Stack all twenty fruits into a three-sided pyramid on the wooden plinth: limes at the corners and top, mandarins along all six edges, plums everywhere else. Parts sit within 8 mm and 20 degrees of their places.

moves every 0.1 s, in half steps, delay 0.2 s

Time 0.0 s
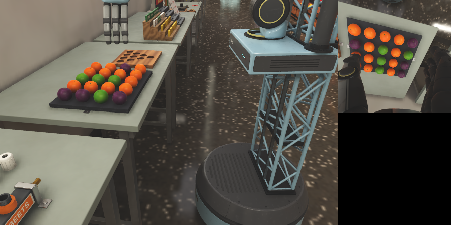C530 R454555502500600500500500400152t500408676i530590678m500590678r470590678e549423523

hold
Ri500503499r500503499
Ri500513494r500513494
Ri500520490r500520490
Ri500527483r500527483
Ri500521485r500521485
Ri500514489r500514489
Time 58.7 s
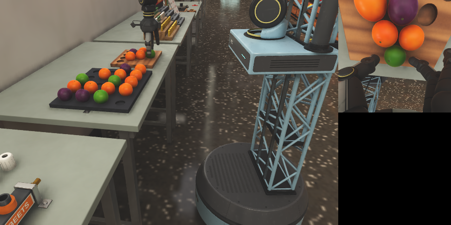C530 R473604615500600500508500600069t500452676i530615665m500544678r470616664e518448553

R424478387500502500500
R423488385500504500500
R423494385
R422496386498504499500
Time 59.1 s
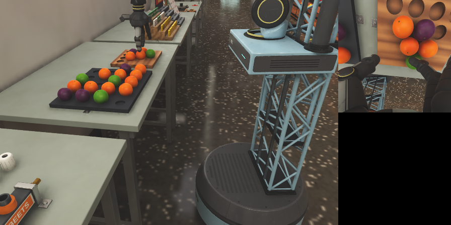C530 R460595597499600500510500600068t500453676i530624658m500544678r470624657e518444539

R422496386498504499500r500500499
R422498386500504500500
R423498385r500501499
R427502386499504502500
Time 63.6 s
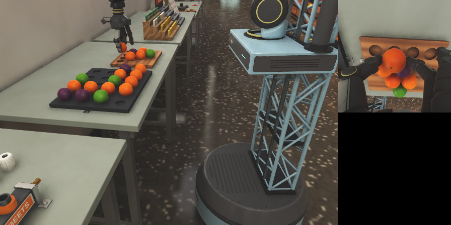C530 R432601617500600499517501599051t500461676i530601674m500535678r470599675e501466551

hold
hold
R503516499
R505532498
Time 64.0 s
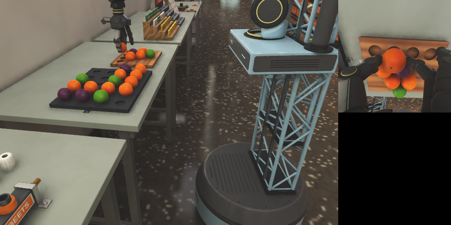C530 R432601617500600500517501599051t500461676i530601674m500535678r470599675e501466551

R505544498
R505540498t500506499i500499500m500491498
R505532498t500502500m500497500
R503518499t500499500i500501500m500501500
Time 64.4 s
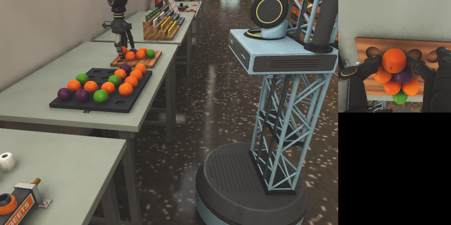C530 R433608617500600499517501599051t500461676i530601674m500535678r470599675e500468552

hold
Rt500499500
R500500500t500499500i500499500m500500499
Rt500497500m500502500
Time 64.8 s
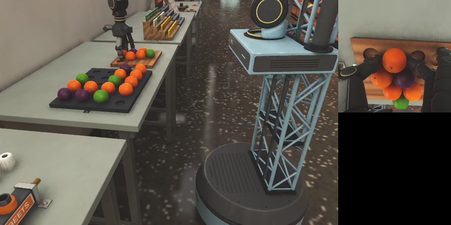C530 R434611616500600500517501599055t500459676i530602674m500537678r470599675e498470553

Rt500493500i500508495m500508500r500508495
R500490500t500493500i500514491r500514491
R500474500t500496500i500518488m500505500r500515490
R502452492t500499500r500515489
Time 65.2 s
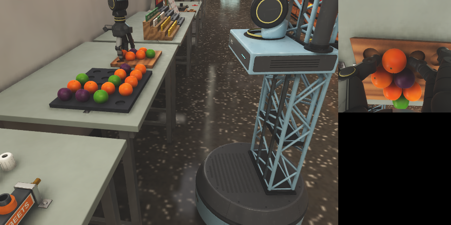C530 R434611616500600500517501599066t500454676i530608670m500543678r470606671e499470553

R502432479i500510492r500512491
R503428447501494498500i500506495r500509493
R504436412501488498500i500504496
R504458382500480500500
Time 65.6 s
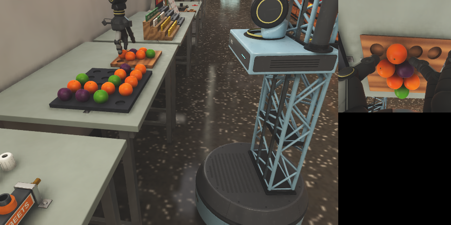C530 R434599612500600500516500599069t500453676i530622659m500545678r470623659e503462547

R507476372500476500500i500502498e525452427
R507490368498474499500i500503497
R505496367499472497500i500503497
R507500368499468497500i500505496
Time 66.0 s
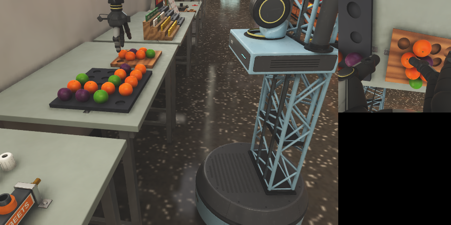C530 R435593590499600500502500600069t500453676i530621660m500545678r470624657e508453537

R508500369500466500500r500500499
R507500368500468500500i500504496
R507500368498468499500i500501499r500501499
R507502368498468499500r500503497
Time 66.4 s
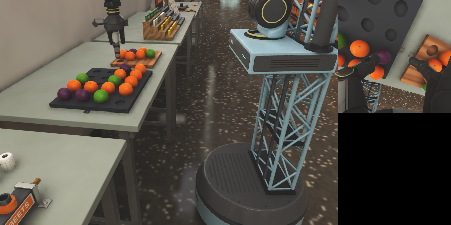C530 R436593563499600500480500598069t500453676i530625657m500545678r470623659e512447524

R507504370498468499500r500503497
R506506377500470500500r500505496
R503512391500472500500
R505518417500476500500
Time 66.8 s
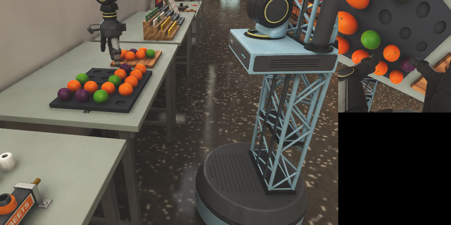C530 R438593533500600500456500590069t500453676i530625657m500545678r470620661e517442511

R504522446498480499500
R502518471498486499500r500502498
R498510490
hold
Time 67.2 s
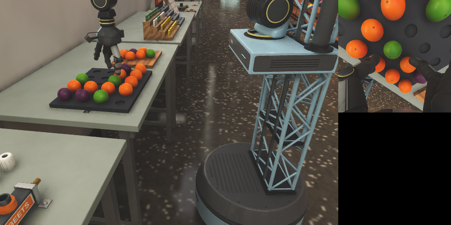C530 R438597520500600500443500582069t500453676i530625657m500545678r470623658e516444506

hold
hold
R502520501r500503497
R502540501t500502500m500498500r500502498
R502556501t500505500m500495500
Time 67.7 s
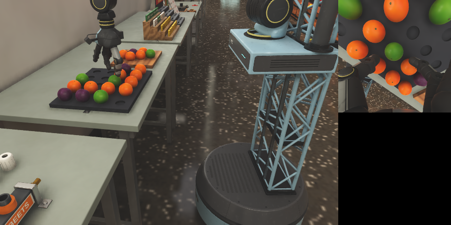C530 R438598519500600500443500582069t500453676i530625657m500545678r470623659e516444506

R500554500t500505500
R502544501t500505500m500495500
R500530500t500505500m500495500
R502514501t500505500m500495500
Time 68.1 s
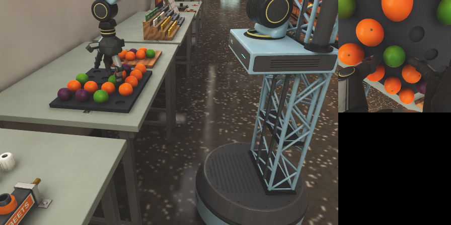C530 R439609519500600500442500582061t500456676i530625657m500541678r470622660e510450507

Rt500500499m500495500
Rt500502500m500498500
Rt500505499i500496503m500494499r500501499
R500496500t500509499i500493506m500490498r500497503
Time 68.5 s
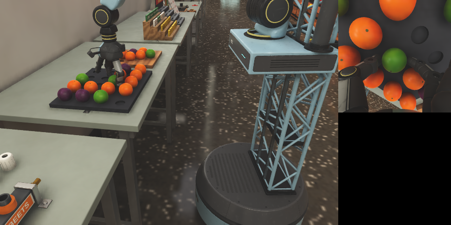C530 R439611520500600500443500582055t500458676i530625657m500537678r470622660e509451507

R500482500t500509498i500493506m500489497r500493506
R499464502t500509498i500492506m500487497r500491507
R499438511i500492506r500492506
R497422528500498500500i500492506r500494504
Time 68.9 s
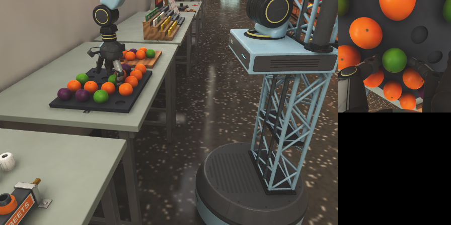C530 R439610520500600500443500582052t500461676i530619662m500536678r470618663e509450507

R493424564500496500500i500492505r500496503
R490442601500494500500i500492505r500495503
R486470624500492500500i500492505
R487488631500490500500i500492505r500498501
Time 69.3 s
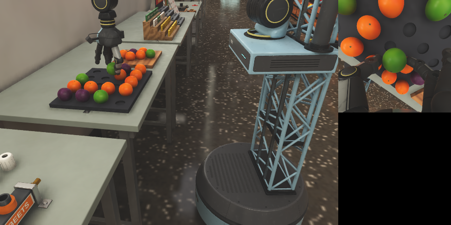C530 R438596526499600500441500581051t500461676i530610669m500535678r470610669e516443510

R487502631501488498500r500497502
R487508631501488498500r500496502
R487510631500488500500
R487510631501488503500
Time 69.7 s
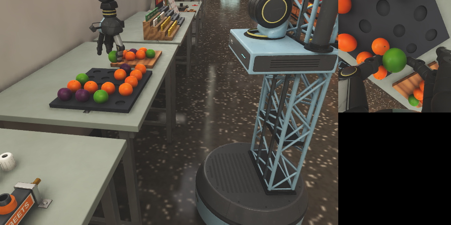C530 R435593555500600500435500576051t500461675i530600675m500535678r470605672e514445527

R487510631502488501500r500497501
R487514627500490500500
R488518613500490500500r500496502
R491522597502490501500r500496502
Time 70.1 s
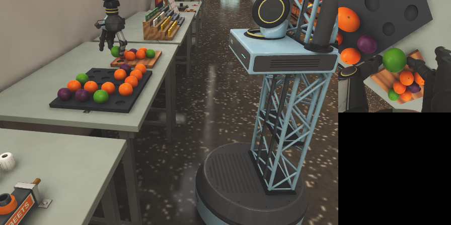C530 R433595579500600500429500571051t500461675i530599675m500535678r470601674e511450539

R492524566502492501500
R496524538502492501500
R498516517
hold
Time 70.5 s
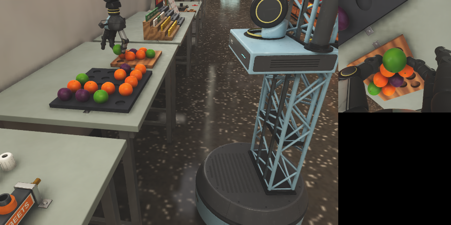C530 R430600600501600499424501565051t500461675i530599675m500535678r470596676e507459553

hold
hold
R500498500
R500502500
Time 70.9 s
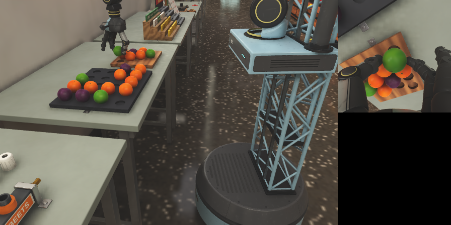C530 R430601601500600500423500564051t500461675i530599675m500535678r470596676e507459553

R502514501
R503530504
R503540504
R503540504t500506499m500491498r500499500
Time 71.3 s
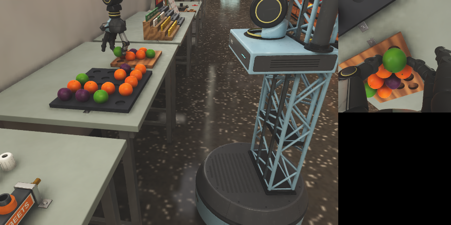C530 R431604601500600500423500564051t500461675i530599675m500535678r470596676e506461554

R504530502t500502500m500497500
R502518501499500502500t500499500m500501500r500501500
Rr500501500
Rt500499500
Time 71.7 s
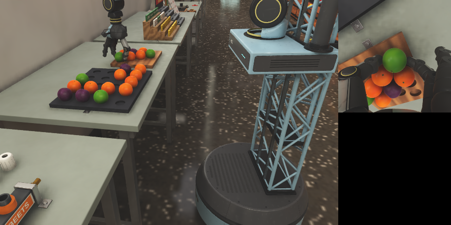C530 R431611602500600500423500564052t500461676i530599675m500536678r470595676e504464555

Rt500499500m500500499
Rt500497500m500502500
Rt500493500i500508495m500507500r500509495
R500486500t500492500i500514491m500508500r500516490
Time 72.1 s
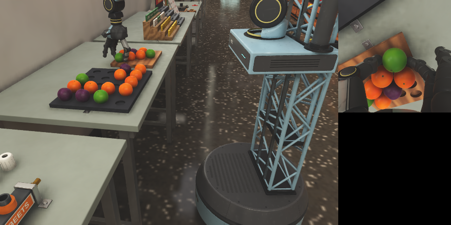C530 R431611602500600500423500564056t500459676i530599675m500538678r470596676e504464556

R500470500t500496500i500519487m500505500r500517490
R506446485i500516489r500516489
R513432462500498500500i500512491r500513490
R523434426500492500500r500510492
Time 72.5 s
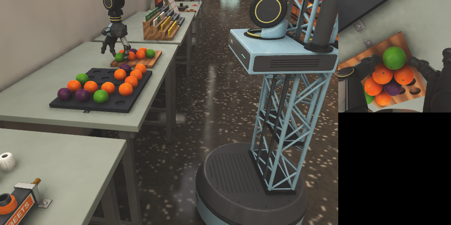C530 R431606601500600500423500564069t500453676i530618663m500545678r470614665e506461554

R533452395501488498500i500503497
R538472377501484498500
R540484369499482497500i500502498
R540490369498478499500i500504496
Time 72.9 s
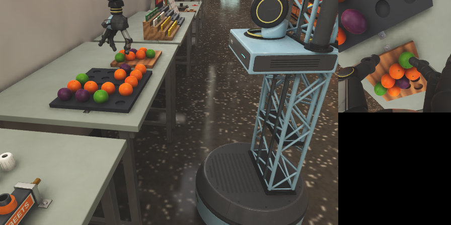C530 R436595585499600500419499559069t500453676i530623659m500545678r470624657e512451546

R541494368498476499500
R541496368498476499500
R541498368501476498500
R540498369501476498500i500503497
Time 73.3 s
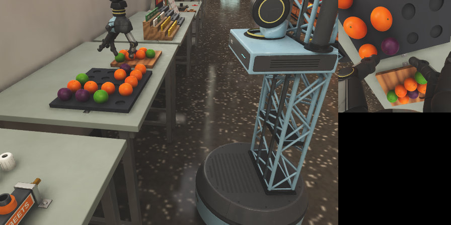C530 R446593555499600500410499544069t500453676i530622659m500545678r470624657e521439531

R540500369498476499500
R539504380498478499500i500504496
R533510395498480499500
R524518420498482499500i500503497
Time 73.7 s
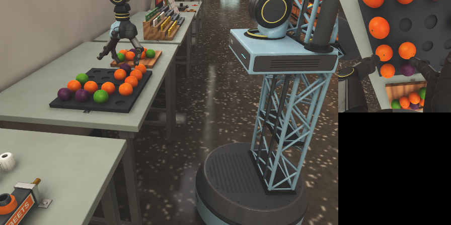C530 R454594528499600500404499528069t500453676i530622660m500545678r470624657e527435520

R515522449498484499500
R509518475498490499500
hold
Ri500503497
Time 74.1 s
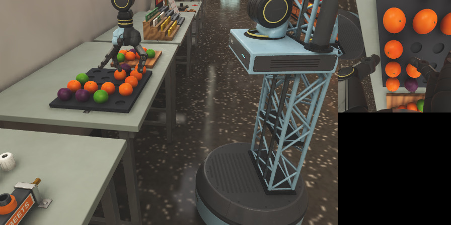C530 R457597517500600500402500518069t500453676i530621660m500545678r470624657e527435516

R499500502500500500500
R500500500
Ri500503497
R502514501
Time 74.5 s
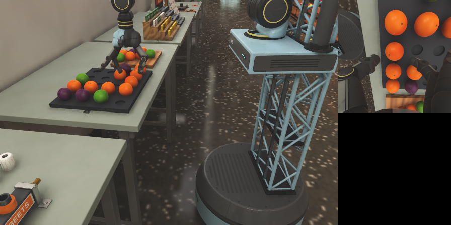C530 R457598516500600500401500517069t500453676i530620662m500545678r470624657e526435515

R499534502t500501500i500506495m500499500
R499550502t500504500m500496500
R499556502t500505500m500495500
R502548501t500505500m500495500
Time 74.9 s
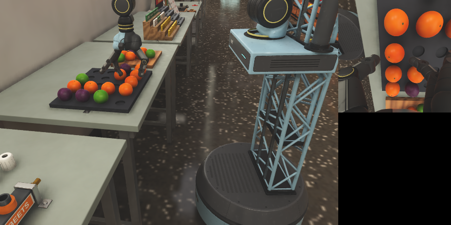C530 R457604516500600500401500517067t500454676i530622660m500544678r470624657e522438515

R500534500t500505500m500495500
R500516500t500505500i500501499m500495500
R500506500t500505500m500495500
Rt500501500m500499500
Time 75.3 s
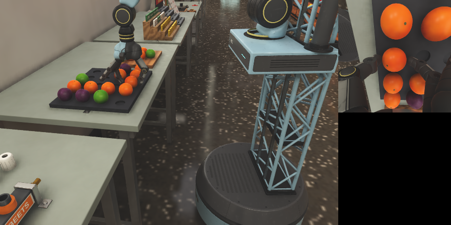C530 R457611516500600500401500517056t500459676i530624658m500538678r470624657e517442515

Rt500503499i500500499m500495499r500498501
Rt500506499i500497503m500490498r500495505
R500488500t500508498i500493506m500488497r500493506
R500472500i500492506r500492506
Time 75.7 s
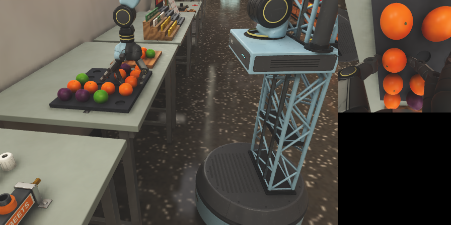C530 R457611516500600500401500517053t500460676i530620661m500536678r470622659e517443515

R499448511t500509499i500491506m500488498r500492506
R496428525i500493505r500492506
R490426558500496500500i500492505r500492505
R485436589501492498500i500492505r500492505
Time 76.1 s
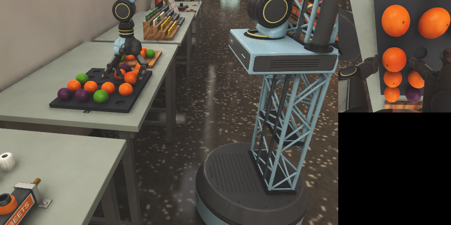C530 R457604517500600500401500517051t500461676i530611668m500535678r470614666e520440516

R478458615501490498500r500492505
R475474625500488500500t500509498i500495503m500488497r500492505
R476486627500486500500i500496502m500488497r500493504
R476492627500486500500
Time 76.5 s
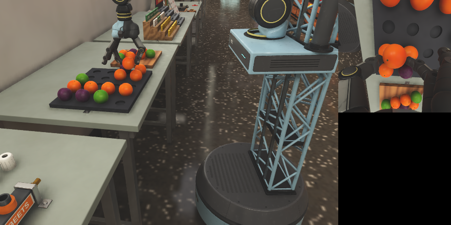C530 R453592539500600500401500510049t500462676i530603673m500534678r470603673e527435528

R476496627500486500500
R475496629502484501500i500497501
R476496630502482501500
R476494627502482501500i500497501r500499500
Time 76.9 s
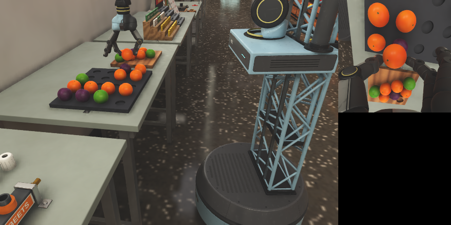C530 R449591562500600499400500501049t500462676i530600674m500534678r470599675e526437538

R477496628500484500500i500497501
R476494627500484500500r500498500
R475496629502482501500r500497501
R476498627502482501500
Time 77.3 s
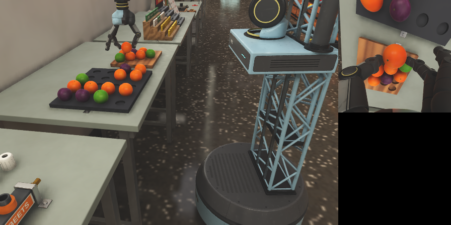C530 R443590592501600499401500487049t500462676i530595676m500534678r470597675e523445556

R477504626502484501500
R477512626502486501500
R480526611502486501500
R485542589501486503500
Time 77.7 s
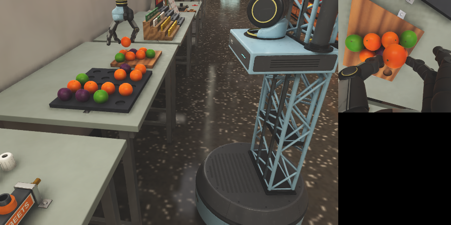C530 R438591619501600500403500475049t500462676i530595676m500534678r470595676e520455571

R489548555501488503500
R494542528502490501500
R496526507502494501500
R500512500
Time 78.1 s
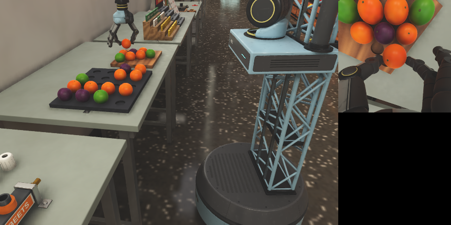C530 R436599632500600500406500467049t500462676i530595676m500534678r470595676e516465580

hold
hold
hold
hold
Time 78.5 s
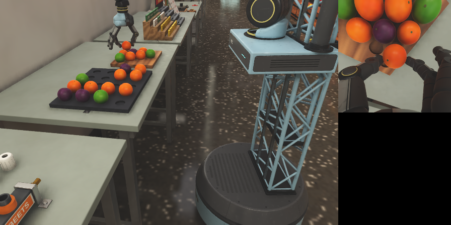C530 R436601632500600500406500466049t500462676i530595676m500534678r470595676e516466581

R497514501
R497528501
R496538503
R496536503t500506499m500491498
R499528502t500502500m500497500
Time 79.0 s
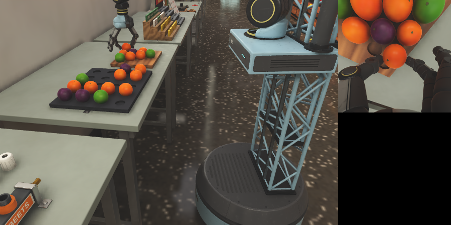C530 R435605633500600500406500466049t500462676i530595676m500534678r470595676e515468581

R499516502t500499500m500501500
hold
R500500500t500499500
Rt500499500m500501500
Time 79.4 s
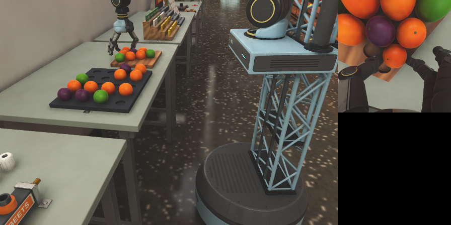C530 R435610633500600500406500466052t500461676i530595676m500536678r470595676e513472583

Rt500497500m500503500
Rt500493500i500510495m500508500r500510495
R501488498t500492500i500519489r500517491
R499468497t500495500i500520488r500517490
R501448478t500498500i500518488r500516489
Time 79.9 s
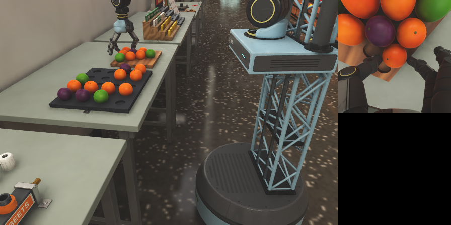C530 R435609633500600500406500466063t500455676i530604672m500542678r470603672e513471583

R504438450i500511492r500514490
R506442412i500508494r500511492
R507454384r500506495
R509472364
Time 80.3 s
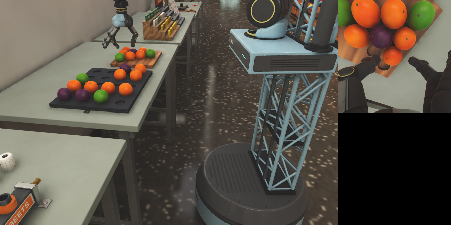C530 R436598624499600500406499466067t500454676i530622660m500544678r470623659e517461576

R509482362i500501499r500502498
R509486362
R508488362
R509490360
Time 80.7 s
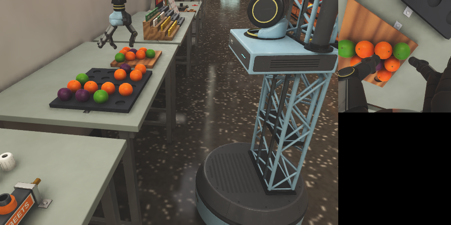C530 R437593596499600501406500466067t500454676i530624657m500544678r470622659e519450561

R510490361
R509492362
R508494362
R507504370
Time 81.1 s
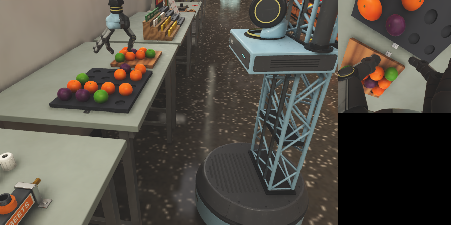C530 R439592567499600501406500466067t500454676i530625657m500544678r470623659e521443546

R508514387
R506524420
R503528452
R501524478
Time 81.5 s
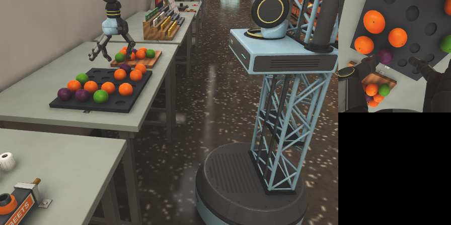C530 R440593545500600501406500466067t500454676i530625657m500544678r470623659e521441536

hold
hold
hold
R499520502
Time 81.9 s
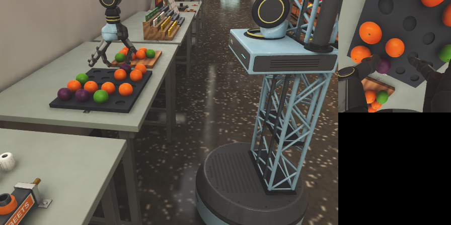C530 R441597541500600500406500466067t500454676i530625657m500544678r470623659e518442534

R499540502t500502500m500498500r500502498
R500556500t500505500m500495500
R500554500
R500544500t500505500m500495500
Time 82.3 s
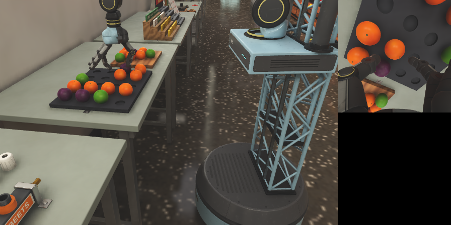C530 R440604541500600500406500466064t500455676i530625657m500542678r470622659e514446534

R500528500t500505500m500495500
R500512500t500505500m500495500
Rt500505500m500495500
R500500500t500505500m500495500
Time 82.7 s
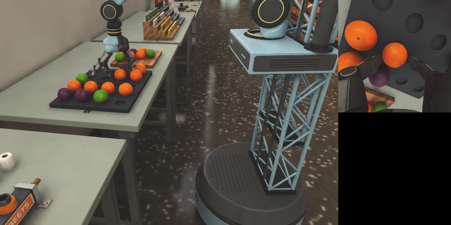C530 R440610541500600500406500466053t500460676i530625657m500537678r470622659e511449535

Rt500502499i500499500m500496499r500502498
Rt500505499i500496503m500492498r500500499
Rt500507498i500493506m500488497r500496503
R500498500t500508498i500492506m500488497r500493506
R500484500t500509498i500492506m500488497r500494505
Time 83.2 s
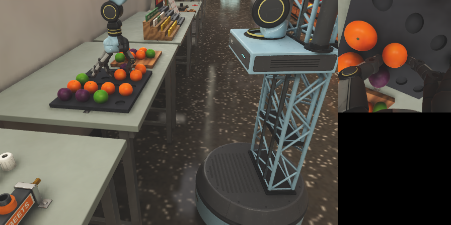C530 R440610541500600500406500466050t500462676i530623658m500535678r470621661e511449535

R500466500i500492506m500488497r500495503
R502440508i500492505r500496503
R504424522i500492505r500498501
R507424556498504499500i500492505r500501499
